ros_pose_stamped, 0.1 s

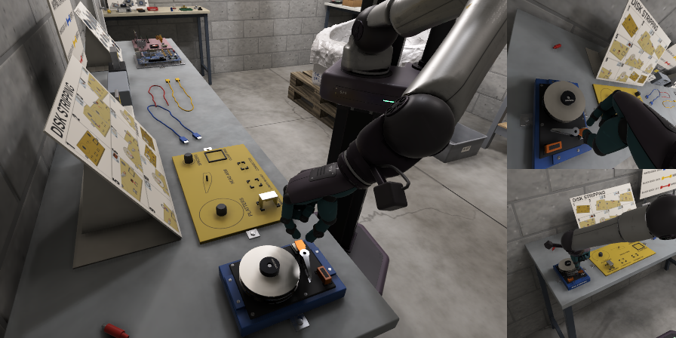R 617 40 84, 0 0 -100, 21 -98 0, 0, tips 16 35 123, 16 57 123, 6 44 72, -10 41 64, -21 40 58. Base. Camera 966 131 451, -73 -39 -56, -48 88 2
pose: {position: {x: 0.6166, y: 0.0402, z: 0.0841}, orientation: {x: 0.994, y: 0.106, z: -0.001, w: 0.002}}
gripper: {position: 0.0002}
thumb: {thumb_x: 0.0158, thumb_y: 0.0351, thumb_z: 0.1226}
index: {index_x: 0.0162, index_y: 0.0572, index_z: 0.1234}
middle: {middle_x: 0.0064, middle_y: 0.0435, middle_z: 0.0724}
ring: {ring_x: -0.0098, ring_y: 0.0405, ring_z: 0.0643}
little: {little_x: -0.0214, little_y: 0.0395, little_z: 0.0583}
base: {forward: 0.0000, left: 0.0000, turn_left: 0.000}

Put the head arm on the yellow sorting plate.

pose: {position: {x: 0.6260, y: 0.0500, z: 0.0762}, orientation: {x: 0.999, y: 0.050, z: -0.001, w: 0.002}}
gripper: {position: 0.0108}
thumb: {thumb_x: 0.0148, thumb_y: 0.0285, thumb_z: 0.1249}
index: {index_x: 0.0146, index_y: 0.0656, index_z: 0.1255}
middle: {middle_x: 0.0064, middle_y: 0.0435, middle_z: 0.0743}
ring: {ring_x: -0.0098, ring_y: 0.0405, ring_z: 0.0657}
little: {little_x: -0.0213, little_y: 0.0390, little_z: 0.0596}
base: {forward: -0.0001, left: 0.0000, turn_left: 0.000}
